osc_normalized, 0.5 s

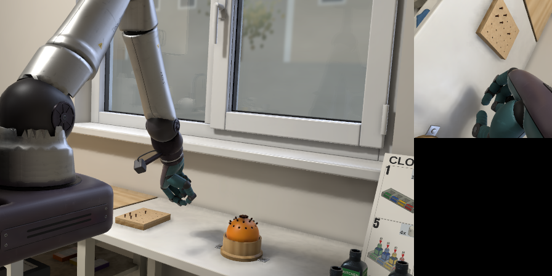R 553 52 96, 40 -53 -75, 33 85 -42, 2, tips 18 34 106, 18 59 108, 7 44 74, -10 41 65, -22 40 58. Base. Camera -366 -612 410, 82 56 -12, 56 -82 5

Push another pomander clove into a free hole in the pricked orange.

[0.134, 0.474, -0.046, 0.343, 0.008, -0.449, 0.95, 0.000, 0.000, 0.000, 0.000, 0.000, 0.000, 0.000, 0.000, 0.000, 0.000, 0.000, 0.000, 0.000, 0.000, 0.000, 0.000, 0.000, 0.000]
